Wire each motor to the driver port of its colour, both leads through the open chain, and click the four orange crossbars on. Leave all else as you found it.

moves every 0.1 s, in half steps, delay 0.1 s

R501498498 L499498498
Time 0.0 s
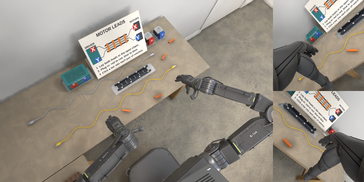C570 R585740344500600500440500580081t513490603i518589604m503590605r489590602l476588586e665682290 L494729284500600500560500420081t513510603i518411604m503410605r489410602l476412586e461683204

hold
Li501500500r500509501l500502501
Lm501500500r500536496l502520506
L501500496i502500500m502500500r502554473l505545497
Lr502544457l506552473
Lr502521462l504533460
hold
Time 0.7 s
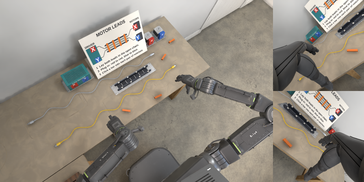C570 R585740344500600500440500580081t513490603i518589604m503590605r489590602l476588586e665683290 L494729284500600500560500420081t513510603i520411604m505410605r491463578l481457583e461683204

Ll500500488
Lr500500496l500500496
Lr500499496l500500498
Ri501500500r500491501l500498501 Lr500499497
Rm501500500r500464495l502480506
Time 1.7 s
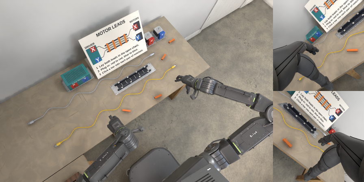C570 R585740344500600500440500580081t513490603i520589604m505590605r491533564l482532565e665683290 L494729284500600500560500420081t513511603i520411604m505410605r491466556l482467550e461683204

Rr500500498l500500496
R499494496r500501497 L499494498
R499480496r500501497e499482502 L499480498e500482500
R499460496e498462501 L499460498e500464500
R499440498r500500499e498446501 L499440498e500448500
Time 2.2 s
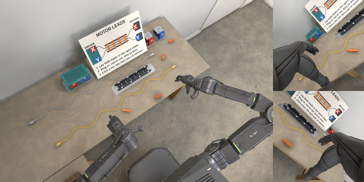C570 R585739344500600500440500580081t513489603i520589604m505590605r491534557l482532551e665682290 L494728284500600500560500420081t513511603i520411604m505410605r491466556l482467550e461682204

R501432498e498440501 L501434496e500442500
R501430498e500440500 L501432496e500438500
R501440498e499440502 L499440498e500440500
R499456498e497448505 L499456498e499450502
hold
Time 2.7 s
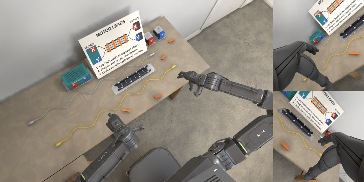C570 R585727344500600500440500580081t513489603i520589604m505590605r491534556l482532550e665671290 L494716284500600500560500420081t513511603i520411604m505410605r491466556l482467550e461671204

hold
hold
hold
R501496496
hold
hold
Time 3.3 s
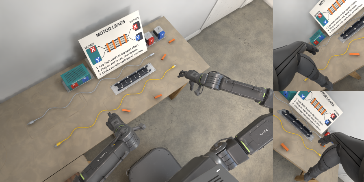C570 R585725344500600500440500580081t513489603i520589604m505590605r491534556l482532550e664667290 L494714284500600500560500420081t513511603i520411604m505410605r491466556l482467550e461668204

B502499500
B508495500
B516489499
B525482499
B534477498
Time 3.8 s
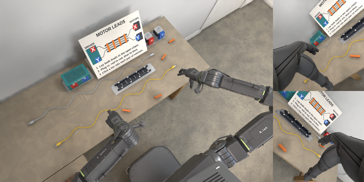C570 R585725348500600500440500580081t513489603i520589604m505590605r491534556l482532550e664667294 L494714288500600500560500420081t513511603i520411604m505410605r491466556l482467550e461668208

B542472498
B547468498
B552465498
B556463498
B558461497
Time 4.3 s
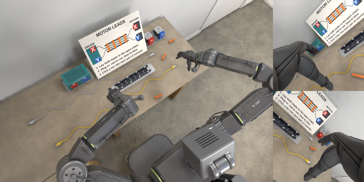C570 R584725377500600500441500580081t513489603i520589604m505590605r491534556l482532550e664667320 L493714318500600500559500419081t513511603i520411604m505410605r491466556l482467550e460668235

B559460497
B558460497
B556462498
B552465498
B548468498
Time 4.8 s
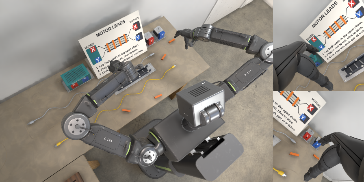C570 R585726414500600499441500581081t513489603i520589604m505590605r491534556l482532550e663667355 L493714355500600500559500419081t513511603i520411604m505410605r491466556l482467550e458668273

B542472498
B535476498
B527482499
B518488499
B509494500
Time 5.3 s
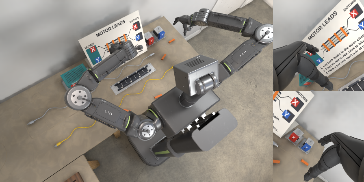C570 R585726436500600499442500581081t513489603i520589604m505590605r491534556l482532550e663667379 L492714378500600499558500419081t513511603i520411604m505410605r491466556l482467550e457667298

hold
hold
hold
hold
hold
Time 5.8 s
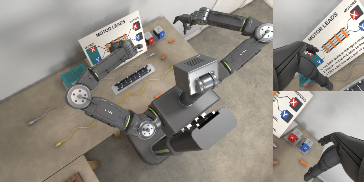C570 R585725437500600500442500581081t513489603i520589604m505590605r491534556l482532550e663667381 L492714379500600500558500419081t513511603i520411604m505410605r491466556l482467550e457667301

hold
hold
R509504503502500499500t500501500i500497501m500499500
R520512519503502497500t500506501i500491501m500493500
R542526542506504494500t500511501i500486501m500488500
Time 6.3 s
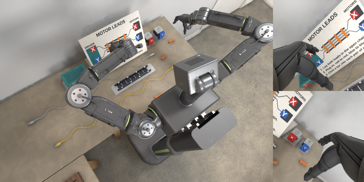C570 R585726438500600500442500581081t513490603i520587605m505589605r491534556l482532550e663667382 L492714379500600500558500419081t513511603i520411604m505410605r491466556l482467550e457668301

R561540563508506491500t500515501i500488500m500488500
R583552581511508488500t500513500i500490500m500488500
R599562598514510485500t500512500i500490500m500488500e506528513
R610570607516510483500t500506500i500496500m500490500e503532518
R615572611517510480500t500506500i500496500m500495500e499538525
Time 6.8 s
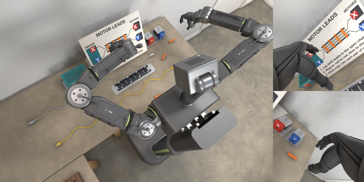C570 R598734452506600505445499584048t513509604i520568606m505570605r491534556l482532550e665672383 L492714379500600500558500419081t513511603i520411604m505410605r491466556l482467550e457668301

R617574615517512480500t500504500m500499500r500500499e499548530
R617574615518512482500t501515498i500492499m500495499r500500498l501501498
R613574610518510482500t500501500i500499500m500498500r500500499l500501500
R604572600516508483500m500499500
R578566570512504486500r500500501l500500501
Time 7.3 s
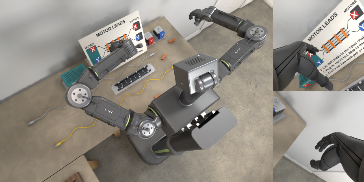C570 R620749474518597514451497587033t513518604i520564605m505564605r491534555l482533550e665681388 L492714379500600500558500419081t513511603i520411604m505410605r491466556l482467550e457668301

R543558533508500491500i500501500m500501500
R494546481503490497500
R449536436496482501500
R415528400492476507500
R394526380488474510500
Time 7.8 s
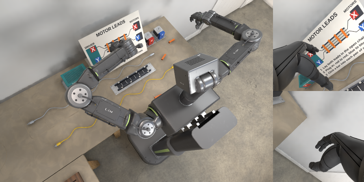C570 R623759476521596517447496585039t513514604i520566605m505565605r491534556l482533550e665690390 L492714379500600500558500419081t513511603i520411604m505410605r491466556l482467550e457668300

R385524368486472510500
R381524363485470511500e499494498
R380522361483468512500
R380522361483468512500
R378522361483468512500
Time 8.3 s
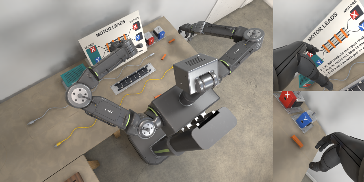C570 R601764452512599512432499573039t513514604i520566605m505565605r491534556l482533550e666687389 L492714379500600500558500419081t513511603i520411604m505410605r491466556l482467550e457668301

R379522363483470513500
R383524368483470513500
R391528376485472511500
R408530396488476510500
R429532417490482507500
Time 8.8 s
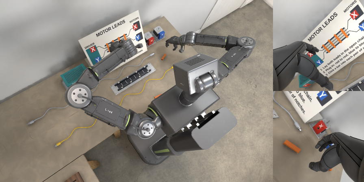C570 R579769427503600503419501559039t513514604i520566605m505565605r491534556l482533550e666705390 L492714379500600500558500419081t513511603i520411604m505410605r491466556l482467550e457668301

R452530446494488506500
R473526466
R487518483
hold
hold
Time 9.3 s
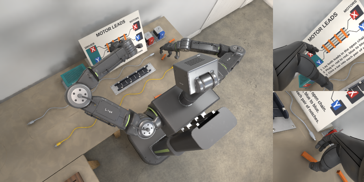C570 R571775419500600500416500554039t513514604i520566605m505565605r491534556l482533550e663724389 L492714379500600500558500419081t513511603i520411604m505410605r491466556l482467550e457668301

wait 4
R501498498
R503498495
hold
hold
hold
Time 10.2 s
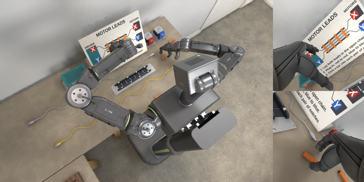C570 R571775418500600500416500554039t513514604i520566605m505565605r491534556l482533550e663724389 L492714379500600500558500419081t513511603i520411604m505410605r491466556l482467550e457668301

R499498498
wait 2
R499504498t500505500i500495500m500495500
R499512498
R500524500t500505500i500495500m500495500
R502532499t500505500i500494500m500495500
R502536499t500504500i500494500m500495500
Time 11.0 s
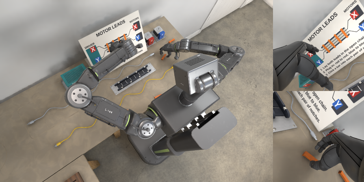C570 R571776418500600500415500553030t513518605i520561605m505561605r491534556l482533550e663725389 L492714379500600500558500419081t513511603i520411604m505410605r491466556l482467550e457668301

R500534500t500504500i500494500m500495500
R500524500502498499500t500504500i500494500m500495500
Rt500504500i500494500m500495500
Rt500504500i500494500m500495500
Rt500505500i500494500m500495500
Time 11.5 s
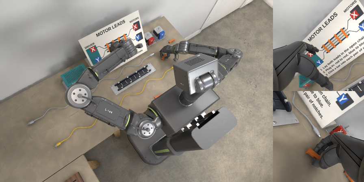C570 R571782419500600500415500553016t513524605i520552606m505553605r491534556l482533550e663729388 L492714379500600500558500419081t513511603i520411604m505410605r491466556l482467550e457668301

R499494496t500505500i500494500m500495500
R499486496t500503500i500496500m500495500
R503470497t500504499i499497499m500499499
R509456495499498498500t501509497i499496498m500498498r500500499l500500499
R528440489501494498500t501514495i499494497m500496497r500500497l501500498
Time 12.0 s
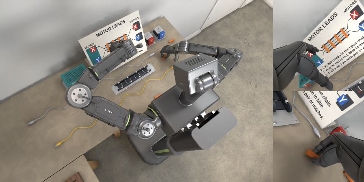C570 R571781419500600500415500553009t513526605i520547606m505548606r491534556l482533550e663728388 L492714379500600500558500419081t513511603i520411604m505410605r491466556l482467550e457668301

R549432481503486497500t501514495i499493497m500495497
R572436470503478497500l501500498e508226512
R590444458503472495500t502512496r500500498l501500498
R607458447501464496500m499494498r500500498
R626474434499458496500
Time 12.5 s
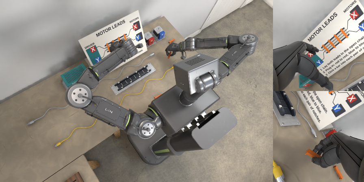C570 R580770416502600503410501544007t512528604i521547606m506549605r492533553l483533548e666694390 L492714379500600500558500419081t513511603i520411604m505410605r491466556l482467550e457667301

R636498423496450499500r500500498l500500498
R635522415494444502500
R619542416492444502500
R596556425492452502500r500501498l500500498
R570562443494464502500
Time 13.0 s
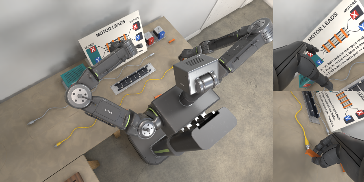C570 R603770402501600503401501514007t513528604i521547606m505548605r492533550l482533545e658662383 L492714379500600500558500419081t513511603i520411604m505410605r491466556l482467550e457667301

R545560461496476501500
R525550478
R511534488r500501499l500501499
R504520493
hold
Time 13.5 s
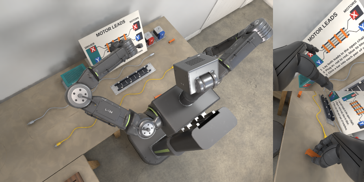C570 R612781395500600500400500498007t513528604i521547606m505548605r492534548l482533544e659668387 L492714379500600500558500419081t513511603i520411604m505410605r491466556l482467550e457667301

R501502496499500498500
Rr499501499l500501500
hold
R499500498
hold
